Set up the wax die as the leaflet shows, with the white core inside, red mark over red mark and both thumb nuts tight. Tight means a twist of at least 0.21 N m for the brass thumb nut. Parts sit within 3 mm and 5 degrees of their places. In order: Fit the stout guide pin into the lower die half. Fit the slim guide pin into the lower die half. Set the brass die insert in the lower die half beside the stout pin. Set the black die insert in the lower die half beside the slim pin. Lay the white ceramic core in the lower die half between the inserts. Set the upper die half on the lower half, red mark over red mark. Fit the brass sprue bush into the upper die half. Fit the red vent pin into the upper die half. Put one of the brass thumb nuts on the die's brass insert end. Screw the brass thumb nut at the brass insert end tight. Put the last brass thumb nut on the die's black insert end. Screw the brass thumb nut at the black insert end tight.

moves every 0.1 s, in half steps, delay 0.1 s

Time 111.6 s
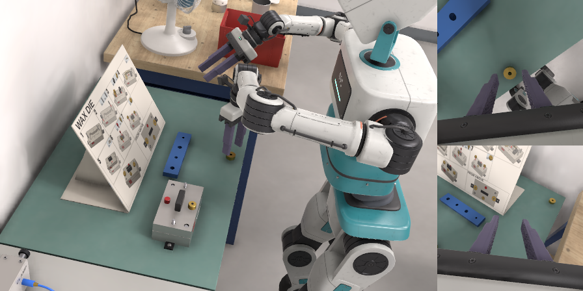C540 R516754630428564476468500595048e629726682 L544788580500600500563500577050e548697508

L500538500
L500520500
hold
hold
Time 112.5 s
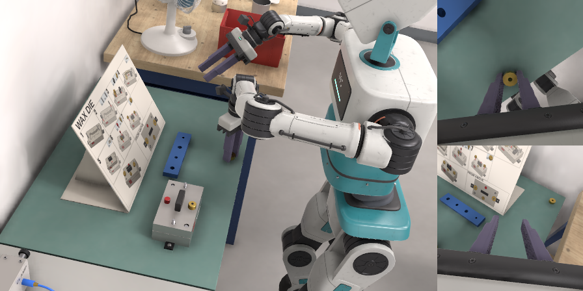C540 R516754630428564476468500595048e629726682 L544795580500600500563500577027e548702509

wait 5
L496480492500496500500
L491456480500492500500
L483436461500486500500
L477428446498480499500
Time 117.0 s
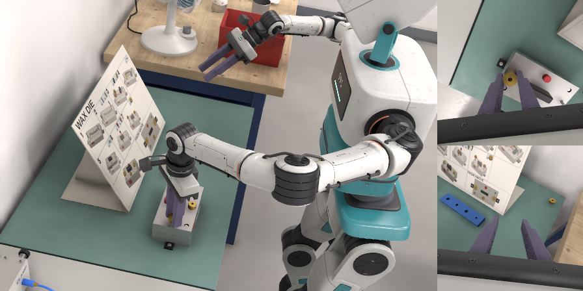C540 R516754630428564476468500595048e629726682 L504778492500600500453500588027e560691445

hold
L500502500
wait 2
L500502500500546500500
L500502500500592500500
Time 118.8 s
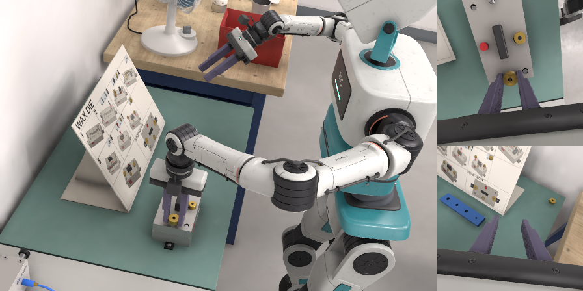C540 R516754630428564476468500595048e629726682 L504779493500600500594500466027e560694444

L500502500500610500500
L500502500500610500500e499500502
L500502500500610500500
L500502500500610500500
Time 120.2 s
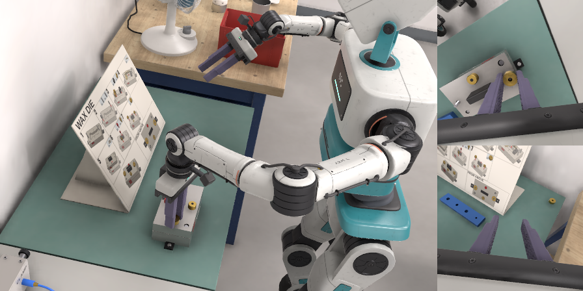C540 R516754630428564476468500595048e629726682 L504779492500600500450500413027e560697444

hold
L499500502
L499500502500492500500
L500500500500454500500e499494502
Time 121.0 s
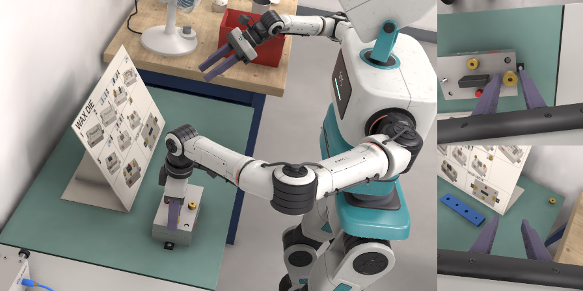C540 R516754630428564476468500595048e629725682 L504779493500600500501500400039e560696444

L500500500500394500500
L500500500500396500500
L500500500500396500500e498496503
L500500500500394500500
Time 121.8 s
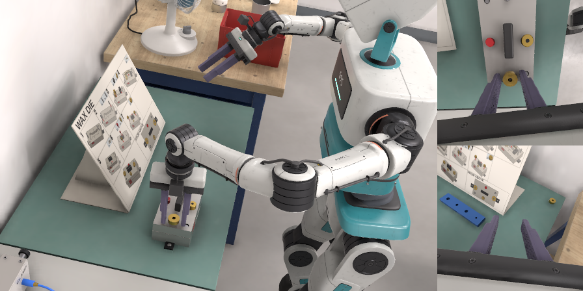C540 R516754630428564476468500595048e629726682 L504779492500600500600500504039e559694445

L500498500500396500500
L500500500500394500500
L500500500500394500500
L500500500500394500500
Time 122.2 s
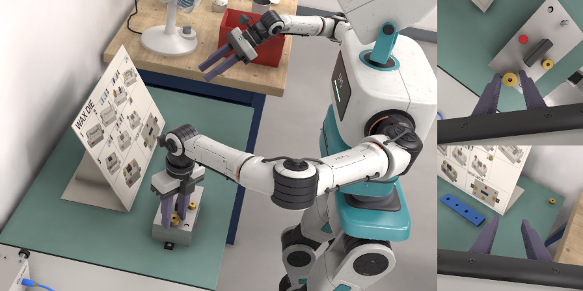C540 R516754630428564476468500595048e629726682 L504779493500600500567500574039e560693445

L500500500500394500500e496494505
L500500500500394500500
L500500500500396500500
L500502500500396500500e502490501
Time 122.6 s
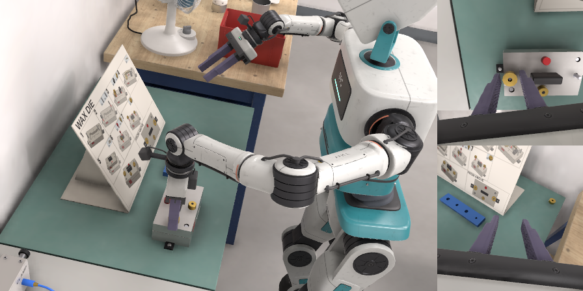C540 R516754630428564476468500595048e629726682 L504779493500600500493500600039e559692445

L500500500500394500500
L500498500500394500500
L500500500500394500500
L500502500500394500500
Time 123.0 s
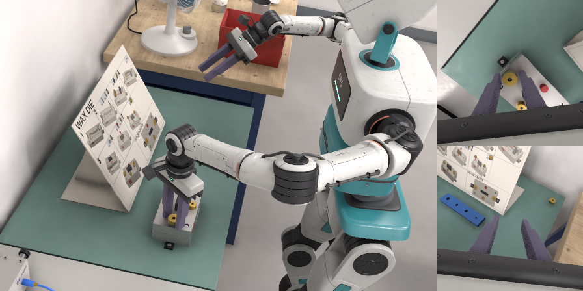C540 R516754630428564476468500595048e629726682 L504779493500600500424500565039e559691446

L500500500500396500500
L500500500500396500500e499488504
L500500500500402500500
L500498500500438500500
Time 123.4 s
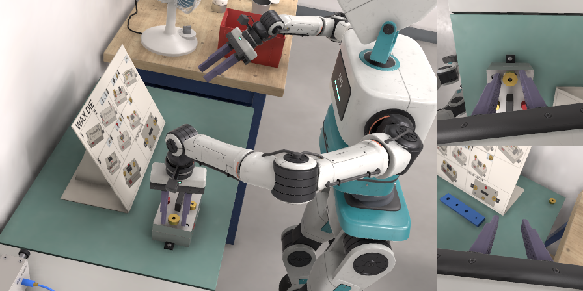C540 R516754630428564476468500595048e629726682 L504779493500600500400500491039e559690446

L500500500
hold
L500500500500500500461
hold
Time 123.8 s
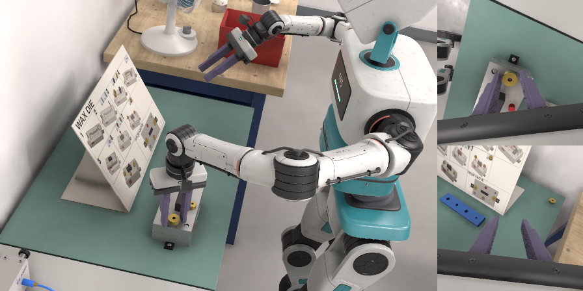C540 R516754630428564476468500595048e629726682 L504779492500600500407500464039e559689446

L500500500
hold
hold
hold
hold
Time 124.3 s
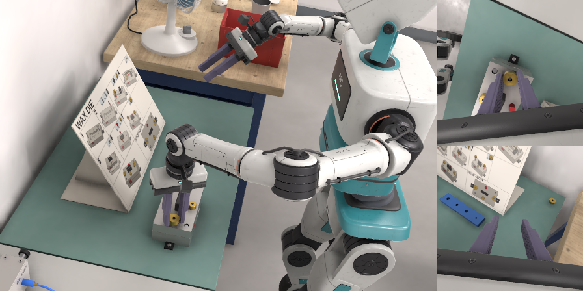C540 R516754630428564476468500595048e629726682 L504779493500600500407500464028e559689446

hold
L500500500500544500500
L500500500500590500500
L500502500500604500500
L500502500500604500500
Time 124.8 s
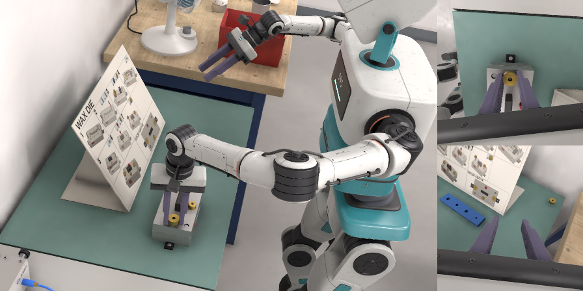C540 R516754630428564476468500595048e629726682 L504779493500600500400500506027e559690446

L500502500500606500500
L498502499500606500500e500500500
L498502499500606500500
L498502499500606500500
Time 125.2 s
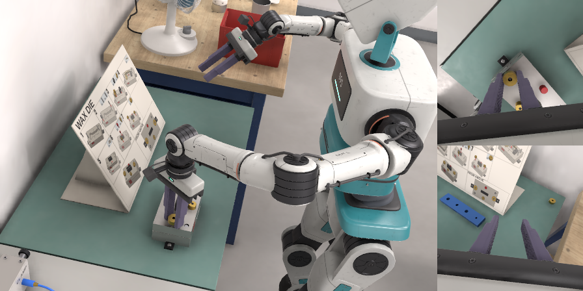C540 R516754630427564476468500595048e629726682 L504779493500600500435500576027e559691446

L498502499500604500500
L498502499500604500500
L498502499500606500500
L500502500500606500500
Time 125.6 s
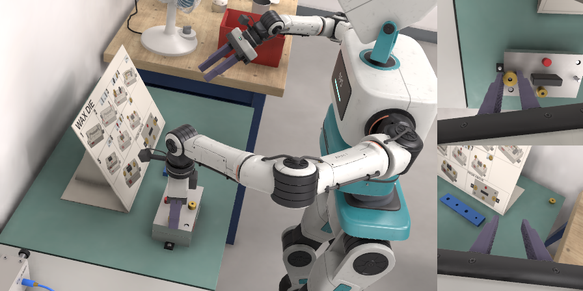C540 R516754630428564476468500595048e629726682 L504779492500600500508500600027e559693445

L499502502500606500500e499502502
L499502502500606500500
L499502502500606500500
L499502502500606500500
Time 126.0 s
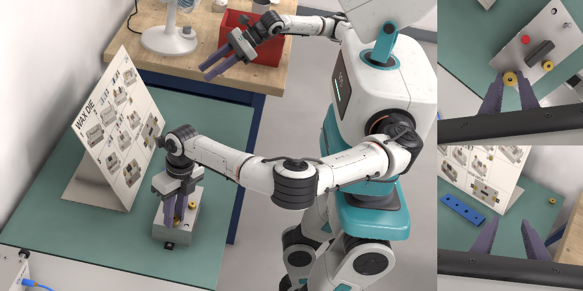C540 R516754630428564476468500595048e629726682 L504779492500600500577500564027e559693445

L499502502500606500500
L499502502500606500500e500500500
L499502502500604500500
L499502502500604500500
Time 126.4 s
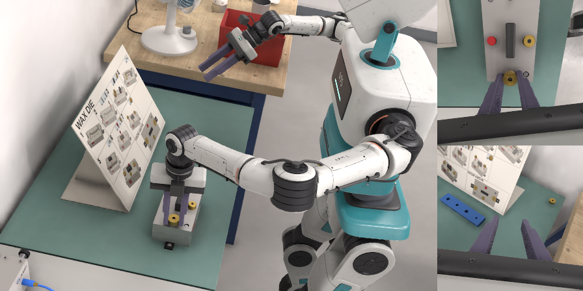C540 R516753630428564476468500595048e629726682 L504779492500600500599500489027e560694445

L499502502500606500500
L500502500500606500500
L500502500500606500500
L500502500500606500500e499500502
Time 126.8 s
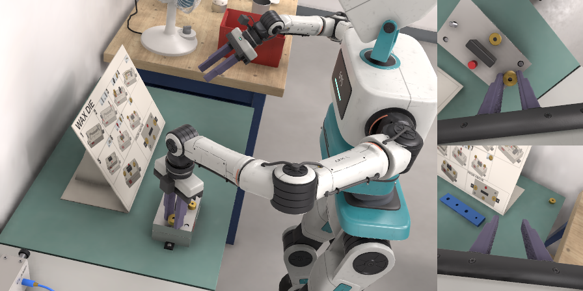C540 R516754630428564476468500595048e629725682 L504779492500600500562500421027e560696444

L500502500500606500500
L500502500500606500500
L500502500500606500500
L500502500500598500500
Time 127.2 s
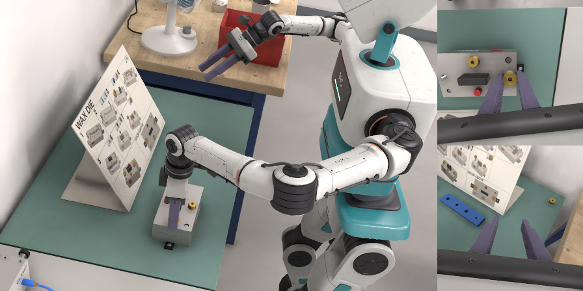C540 R516754630428564476468500595048e629726682 L504779492500600500486500401027e560696444

L500502500500560500500
L500502500500522500500
hold
hold
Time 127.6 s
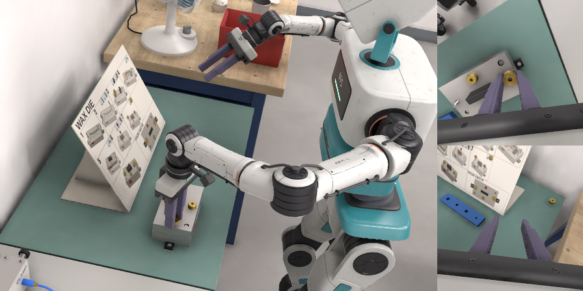C540 R516754630428564476468500595048e629726682 L504779493500600500451500413027e560697444

L500502500500498500512
hold
hold
hold
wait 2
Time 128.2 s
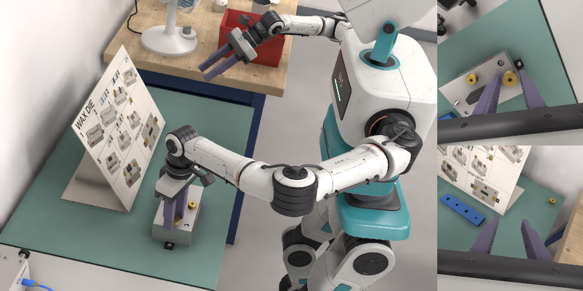C540 R516754630428564476468500595048e629726682 L504779492500600500451500413039e560697444

L500498500500492500500
L500498500500456500500e498494503
L500500500500416500500
L500500500500398500500
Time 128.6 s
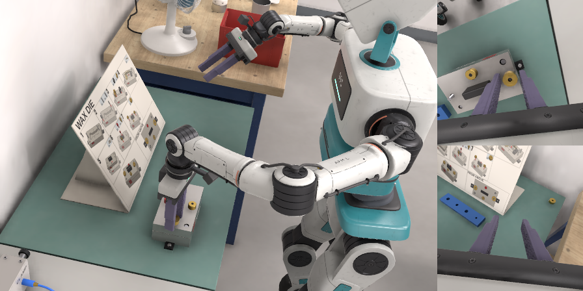C540 R516754630428564476468500595048e629726682 L504779492500600500472500404039e560696444

L500500500500396500500e498496503
L500500500500394500500
L500500500500394500500
L500500500500396500500
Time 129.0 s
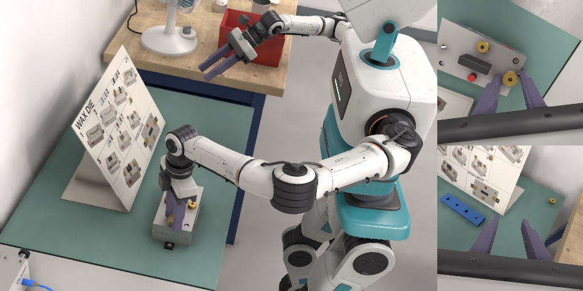C540 R516754630428564476468500595048e629726682 L504779493500600500549500413039e560696444

L500500500502396501500e500494500
L500500500502394501500
L500500500500394500500
L499500502500396500500
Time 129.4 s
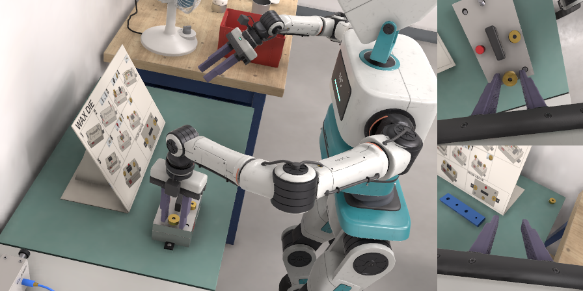C540 R516754630428564476468500595048e629726682 L504779492500600500597500474039e560695444

L500500500500396500500e498494503
L500500500500394500500
L500500500502394501500
L500502500500394500500e502492501
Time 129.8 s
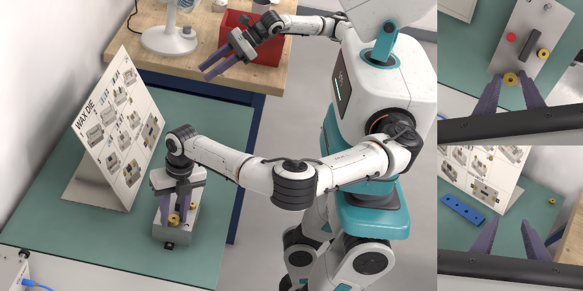C540 R516754630428564476468500595048e629725682 L504779493500600500586500551039e559694445

L500500500500396500500
L500498500500396500500
L501498498500394500500
L501500498500394500500
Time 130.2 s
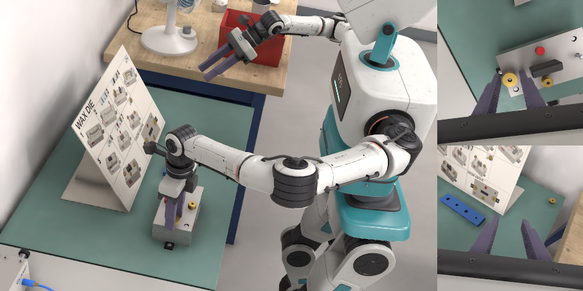C540 R516754630428564476468500595048e629726682 L504779493500600500524500597039e559693445

L500500500500396500500
L499500502500396500500e500488503
L499500502500394500500
L500500500500394500500
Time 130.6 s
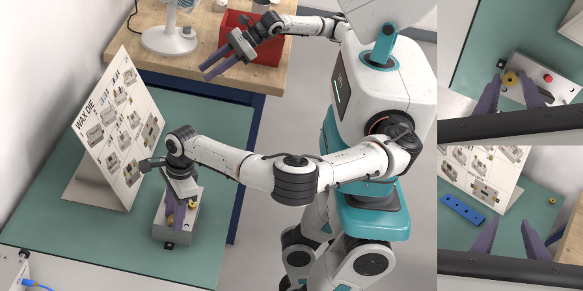C540 R516754630428564476468500595048e629726682 L504779493500600500447500585039e559692446

L501502498500394500500
L500500500500396500500
L500498500500396500500
L500500500500394500500
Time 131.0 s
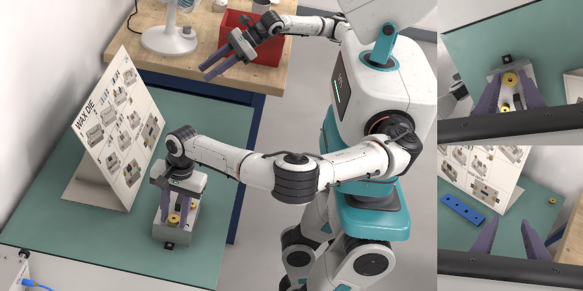C540 R516754630428564476468500595048e629726682 L504779493500600500402500522039e559691446

L500500500500402500500
L500500500500440500500
L500500500500478500500
hold
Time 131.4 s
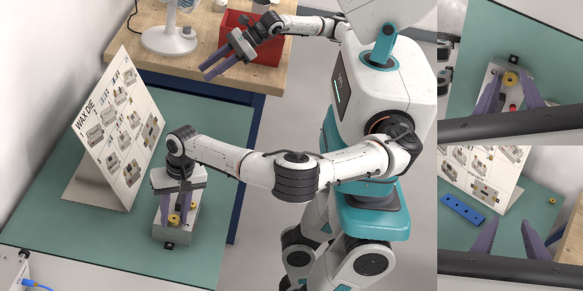C540 R516754630428564476468500595048e629726682 L504779493500600500406500465039e559690446

L500500500500500500461
hold
hold
hold
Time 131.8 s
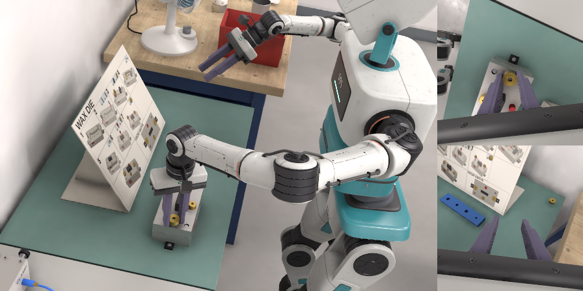C540 R516754630428564476468500595048e629726682 L504779493500600500406500465027e559690446

hold
hold
L500500500500546500500e498494503
L500500500498590499500
L500500500498604499500
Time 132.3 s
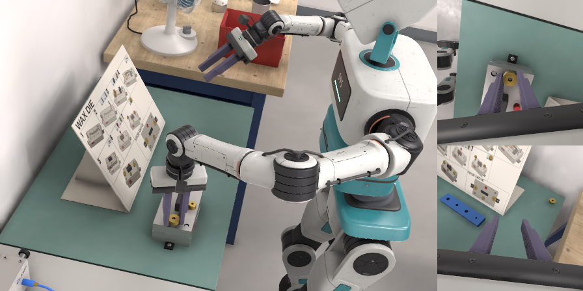C540 R516753630428564476468500595048e629726682 L504779493500600500401500487027e559690446

L500500500500604500500
L500500500500606500500
L500500500500606500500
L500500500500606500500
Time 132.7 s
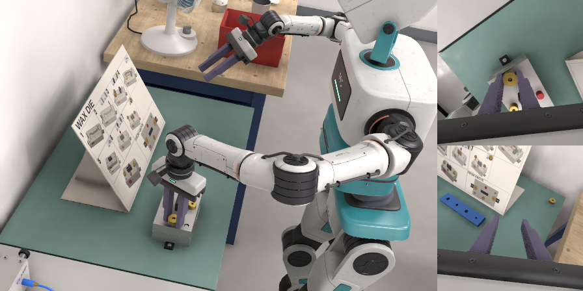C540 R516754630428564476468500595048e629726682 L504779493500600500422500562027e559691446

L500500500500604500500
L500500500500604500500e500500500
L500500500500606500500
L500500500500606500500
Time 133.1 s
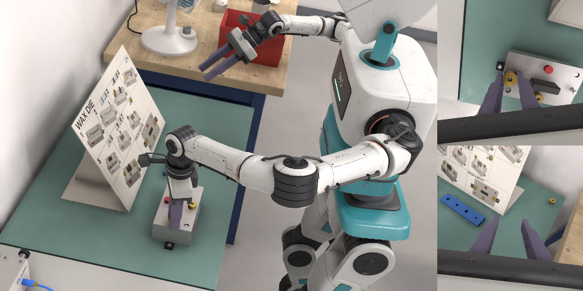C540 R516754630428564476468500595048e629726682 L504779492500600500489500599027e559692445

L500500500500606500500
L500500500500606500500
L500500500500606500500
L500500500500606500500e499500502
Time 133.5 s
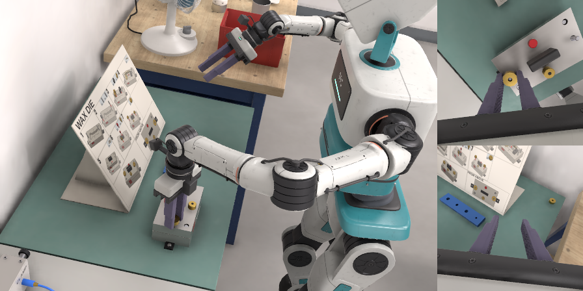C540 R516754630428564476468500595048e629726682 L504779492500600500564500577027e560694445

L499500502500604500500
L499500502500604500500
L500500500500606500500
L500500500500606500500
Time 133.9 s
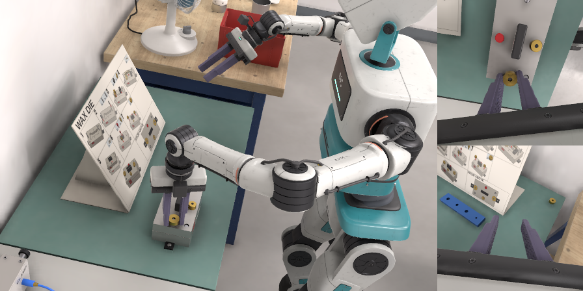C540 R516754630428564476468500595048e629726682 L504779492500600500600500509027e560694445

L500500500500606500500e500500500
L500502500500606500500
L500502500500606500500
L500502500500606500500
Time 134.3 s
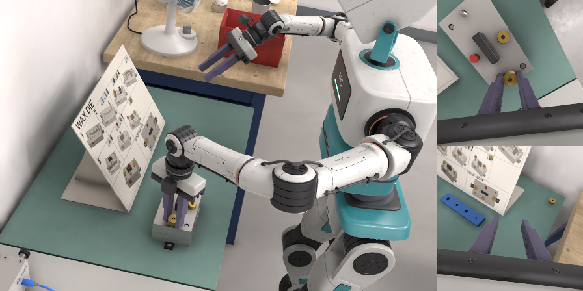C540 R516754630428564476468500595048e629726682 L504779492500600500575500434027e560695445

L500502500500606500500
L500502500500604500500e499498502
L500502500500604500500
L500502500500606500500
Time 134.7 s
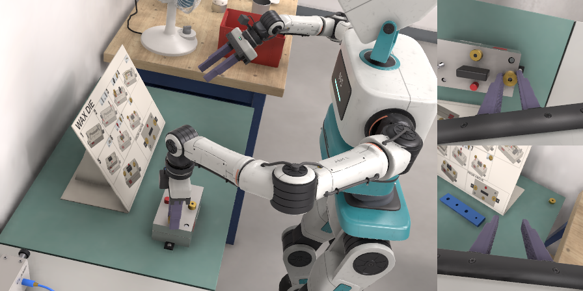C540 R516754630428564476468500595048e629726682 L504780492500600500506500400027e560696444

L500502500500600500500
L500502500500562500500
hold
hold
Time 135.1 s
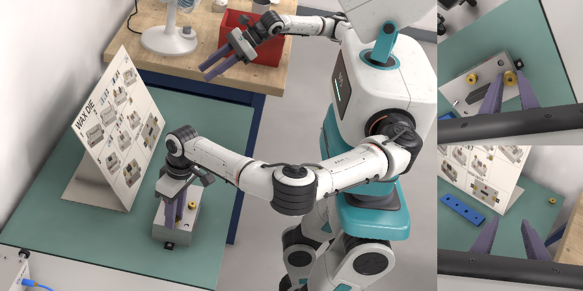C540 R516754630428564476468500595048e629726682 L504780493500600500451500413027e560697444

hold
L500500500500500500512
hold
hold
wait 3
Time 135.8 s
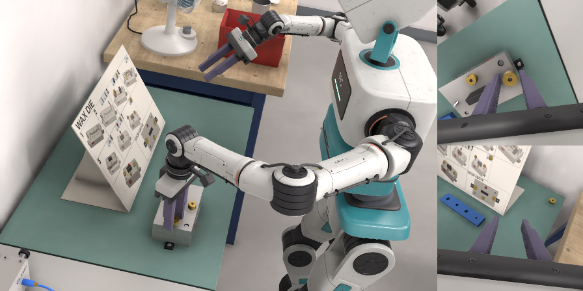C540 R516754630428564476468500595048e629726682 L504780492500600500451500413039e560697444

L500500500500476500500
L500500500500434500500
L500500500500406500500
L500500500500396500500e498494503
